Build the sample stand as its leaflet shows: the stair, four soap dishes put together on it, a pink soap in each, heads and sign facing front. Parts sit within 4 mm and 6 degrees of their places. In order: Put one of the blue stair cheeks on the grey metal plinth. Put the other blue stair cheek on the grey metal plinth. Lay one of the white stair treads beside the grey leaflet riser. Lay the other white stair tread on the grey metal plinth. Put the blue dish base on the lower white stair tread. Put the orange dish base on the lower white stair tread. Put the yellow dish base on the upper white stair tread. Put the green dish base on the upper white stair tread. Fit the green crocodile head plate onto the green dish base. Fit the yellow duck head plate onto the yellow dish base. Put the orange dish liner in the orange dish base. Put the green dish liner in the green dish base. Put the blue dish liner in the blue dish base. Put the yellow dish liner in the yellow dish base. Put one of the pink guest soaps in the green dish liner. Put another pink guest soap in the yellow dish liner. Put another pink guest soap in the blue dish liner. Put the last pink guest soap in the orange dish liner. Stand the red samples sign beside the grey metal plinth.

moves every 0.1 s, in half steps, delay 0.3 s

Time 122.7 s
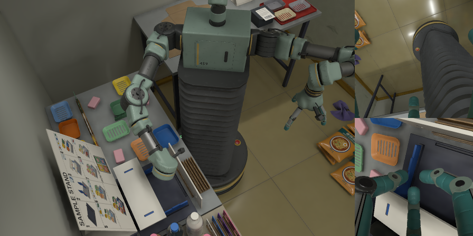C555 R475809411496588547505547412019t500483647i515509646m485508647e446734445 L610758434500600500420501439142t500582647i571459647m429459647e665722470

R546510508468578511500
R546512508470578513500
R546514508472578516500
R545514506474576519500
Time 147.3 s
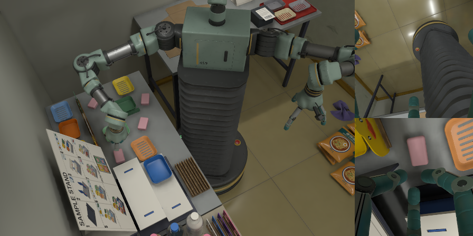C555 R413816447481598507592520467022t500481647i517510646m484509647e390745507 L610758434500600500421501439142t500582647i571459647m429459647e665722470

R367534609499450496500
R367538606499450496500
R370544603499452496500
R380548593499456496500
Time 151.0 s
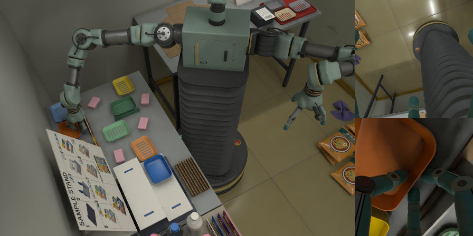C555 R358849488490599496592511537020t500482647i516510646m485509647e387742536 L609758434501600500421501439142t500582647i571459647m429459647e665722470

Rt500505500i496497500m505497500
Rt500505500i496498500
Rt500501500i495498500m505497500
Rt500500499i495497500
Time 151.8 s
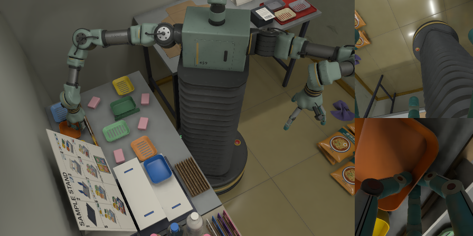C555 R358849488490599496592511537003t500488647i507505648m493504648e387742536 L609758434501600500421501439142t500582647i571459647m429459647e665722470

R501494502496500505500t500524484i473484476m529483474
R504488502493500518500
R505480504489500528500t500523485m528483475
R508472504487500535500
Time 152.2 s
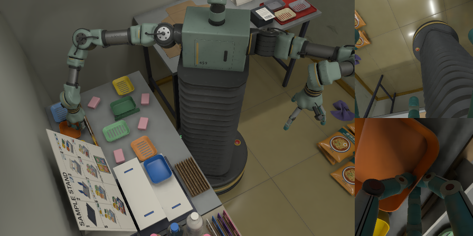C555 R357849488490599496592511537000t500491646i506504646m495504647e387742536 L609758434501600500421501439142t500582647i571459647m429459647e665722470

R514456502486500531500
R520434497
R531416491494498509500
R546408485
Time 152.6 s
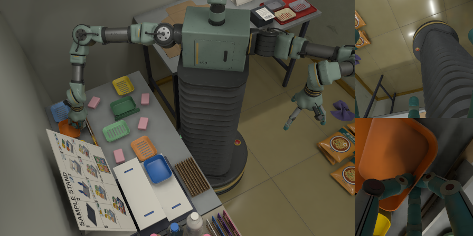C555 R358847489475597491590526536000t500492646i505504646m495504647e387740540 L609758434501600500421501439142t500582647i571459647m429459647e665722470

R566408478e507474535
R587406469500498500500e506482528
R607408459e503494510
R625410450500498500500e499504488
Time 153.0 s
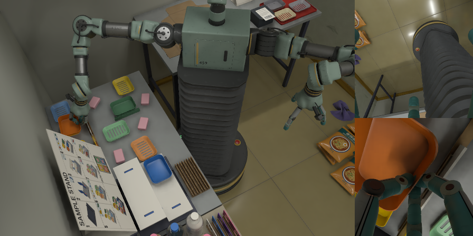C555 R364832486470594487588533535000t500492646i505504646m495504647e389732548 L609758434501600500421501439142t500582647i571459647m429459647e665721470

R638414440500498500500
R645420433500496500500
R647428426
R649436422
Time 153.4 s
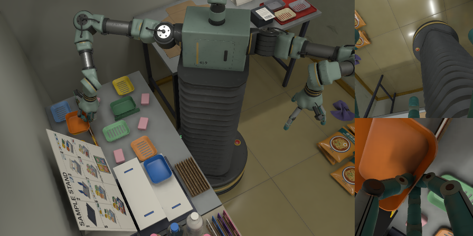C555 R383818479470594487587533536000t500492646i505504646m495504646e389732549 L609758434501600500421501439142t500582647i571459647m429459647e665721470

R648444418500498500500
R648450413500496500500e510558327
R647456409
R646460404
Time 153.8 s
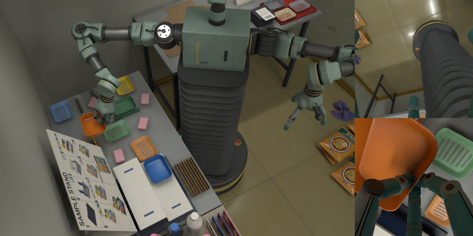C555 R404808468470595487587533537000t500492646i505504646m495504646e387737538 L609758434501600500421501439142t500582647i571459647m429459647e665721470

R645466400501498502500
R643472397
R642478392500498500500
R641486391500498500500
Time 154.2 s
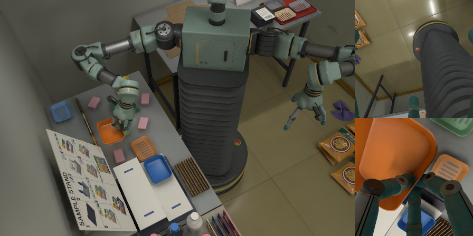C555 R428802453471595486586532539000t500492646i505504646m495504646e390745510 L609758434501600500421501439142t500582647i571459647m429459647e665721470

R638494388
R634502386500496500500
R629510382e631520378
R625520383497496500500e634536396
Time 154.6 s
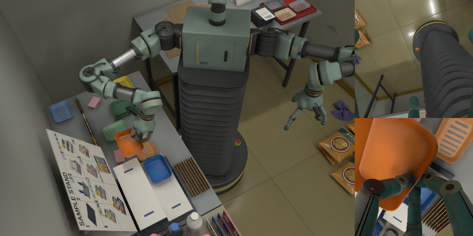C555 R453799433470595487586532540000t500492646i505504646m495504646e408744472 L610758434501600500421501439142t500582647i571459647m429459647e665721470

R614530386e633552414
R603540394e625556433
R588550404499498498500e614562451
R573560414e607570466
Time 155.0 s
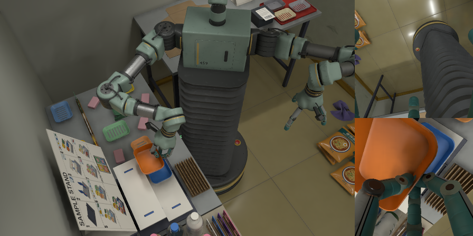C555 R474802413470594486585533542000t500492646i505504646m495504646e429747454 L610758434500600500421501439142t500582647i571459647m429459647e665721470

R560568427499496498500
R547576439
R534580452
R523584465497498500500
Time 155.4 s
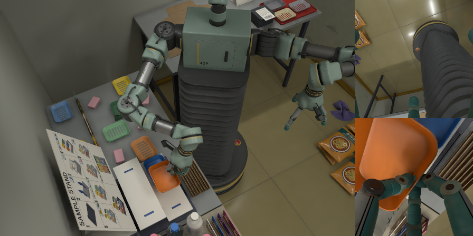C555 R488811398471595487585532542000t500492646i505504646m495504646e447757447 L610758434500600500421501439142t500582647i571459647m429459647e665721470

R513578478
R506566488
R501546494
R499526498
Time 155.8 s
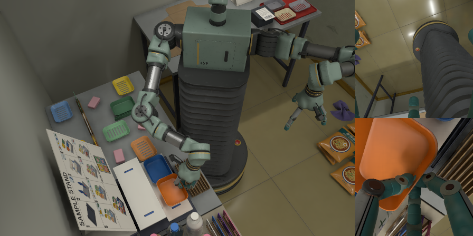C555 R494824391471595486584532543000t500492646i505504646m495504646e458767447 L610758434500600500421501439142t500582647i571459647m429459647e665721470

hold
hold
hold
hold
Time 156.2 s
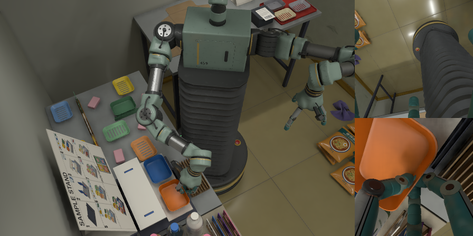C555 R494830390471595485584532543000t500492646i505504646m495504646e460770448 L610758434500600500421501439142t500582647i571459647m429459647e665721470

hold
hold
R494498505
hold
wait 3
